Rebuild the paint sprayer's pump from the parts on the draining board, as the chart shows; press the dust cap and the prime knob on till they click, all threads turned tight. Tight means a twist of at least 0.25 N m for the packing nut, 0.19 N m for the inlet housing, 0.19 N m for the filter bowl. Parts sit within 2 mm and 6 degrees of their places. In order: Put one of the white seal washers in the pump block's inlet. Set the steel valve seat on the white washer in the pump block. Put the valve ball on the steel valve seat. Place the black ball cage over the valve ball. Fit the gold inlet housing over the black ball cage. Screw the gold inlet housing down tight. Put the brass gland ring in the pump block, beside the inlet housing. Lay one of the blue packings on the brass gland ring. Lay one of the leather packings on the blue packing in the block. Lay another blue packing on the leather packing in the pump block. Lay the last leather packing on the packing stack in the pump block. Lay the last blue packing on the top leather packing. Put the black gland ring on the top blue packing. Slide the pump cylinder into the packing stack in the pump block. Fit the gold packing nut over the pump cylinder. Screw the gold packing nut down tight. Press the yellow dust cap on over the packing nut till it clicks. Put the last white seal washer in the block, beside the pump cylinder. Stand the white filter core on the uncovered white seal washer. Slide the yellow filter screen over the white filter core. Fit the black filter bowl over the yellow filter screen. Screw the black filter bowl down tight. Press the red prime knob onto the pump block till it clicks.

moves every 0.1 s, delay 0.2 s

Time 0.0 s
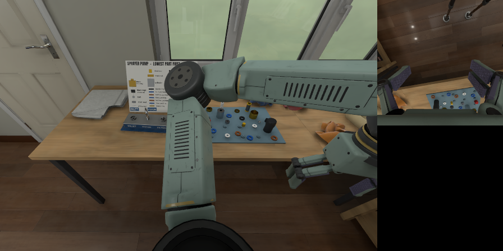C544 R580587288500600500402500522120e504548331

hold
B504498501
B515494502
B530489504
B544485506
B554481507
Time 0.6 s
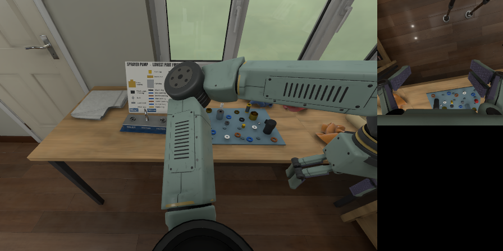C544 R580587289500600501402500522120e504549331

B556480507
B555480507
B548482507
B537486505
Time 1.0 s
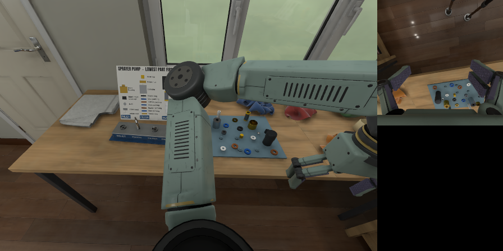C544 R580587288500600500402500522120e503548331

B523492503
hold
hold
hold
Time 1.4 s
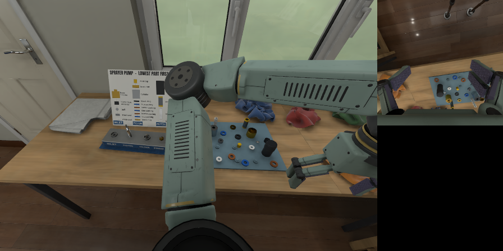C544 R580587288500600500402500522120e503548330

hold
hold
hold
hold
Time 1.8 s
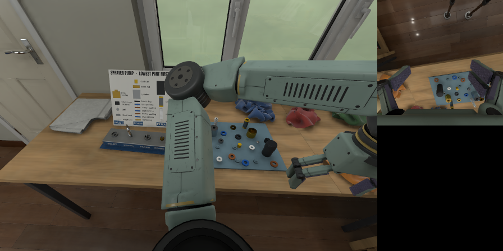C544 R580587288500600500402500522120e504548331

R496502505500494500500
R491505512500487500460
R484508522500483500460
R479511529500482500460
R474513535500482500460
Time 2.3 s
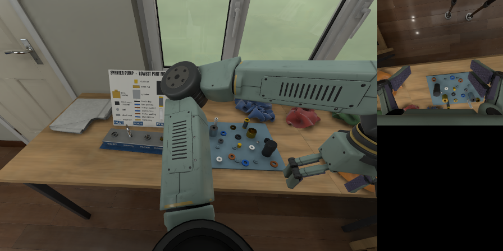C544 R578589292500600500401500510118e497549331

R472514537500482500460
R472515538500481500460
R471515539500480500460
R472515538500480501460
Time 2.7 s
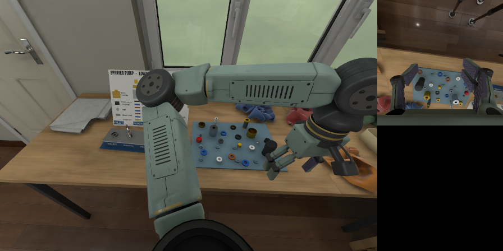C544 R569593304500600500401500488091e484553330

R471515539501480501466e464498483
R472515539501480500500e465490479
R471514539501480500500e469493480
R472514538500482500500
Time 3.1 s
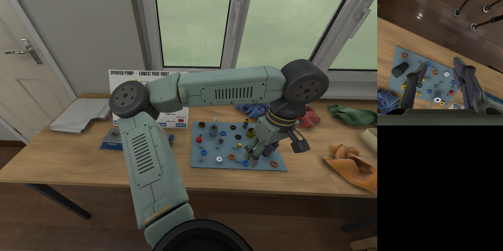C544 R555601322500600500410500457050e464556322

R472515539500482500500
R473514536500483500500
R476512533501485500500
R482509525501490501500
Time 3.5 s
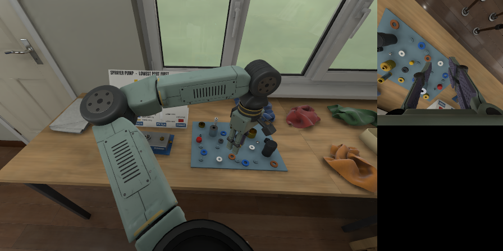C544 R544606338501600499425500434038e455558317

R488506517
R494503508
R498501503
hold
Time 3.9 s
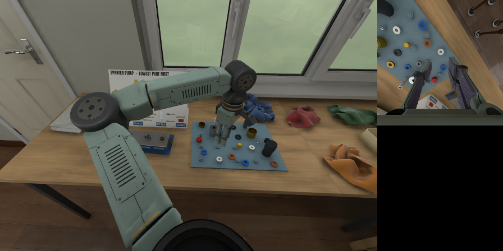C544 R537610347500600499433500426038e453560315

hold
hold
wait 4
R500502500500492499500
R500505499500484499500
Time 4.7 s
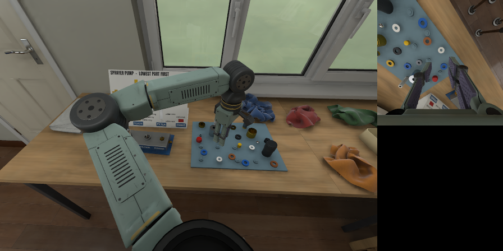C544 R536610347500600500433500426038e453560315

R500508499500480500500
R501511499500480501500
R501515498500480500500
R501518498500480500500
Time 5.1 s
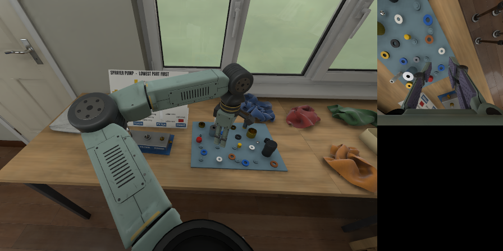C544 R537613347500600500453500412038e452559315

R501522498500480500500
R501524497500480500500
R501525496500480500500
R501524497500480500500
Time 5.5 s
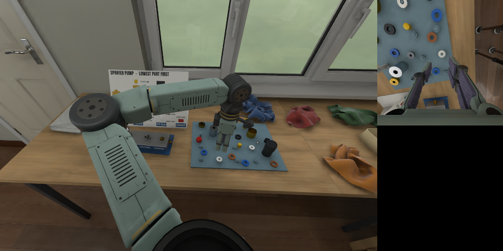C544 R537622346500600500481500402038e452561315

R502523498500480500500
R502520498501480499500
R501517498501480500500
R500513499500482500500
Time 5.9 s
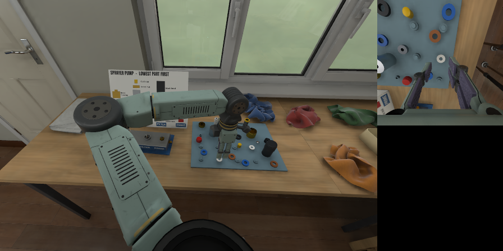C544 R538631345500600500509500400038e452563316

R500509499500489500500
R500506500
R500503500500499500500
hold
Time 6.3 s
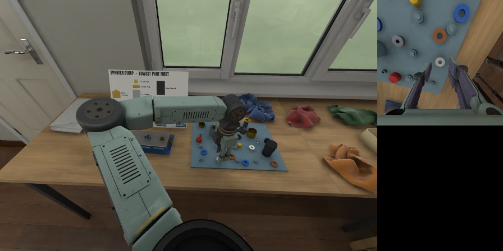C544 R538636344500600500527500404038e452564316

hold
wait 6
R500506500
R500512501
R500515501
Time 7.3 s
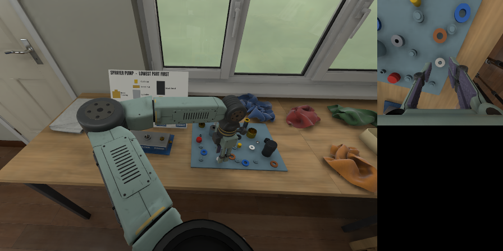C544 R538637345500600500527500404038e453564317

R500513501
R500509500
hold
R500501500
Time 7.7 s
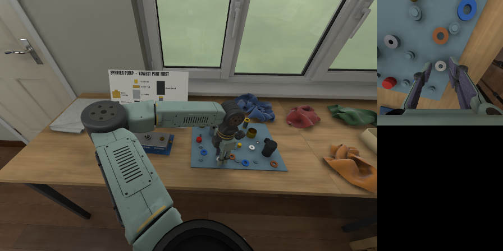C544 R538642345500600500527500404038e453567317

hold
R499500500500500500474
hold
R500500500
hold
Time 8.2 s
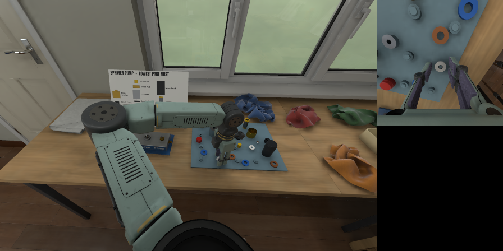C544 R538642345500600500527500404033e453567317

hold
hold
hold
hold
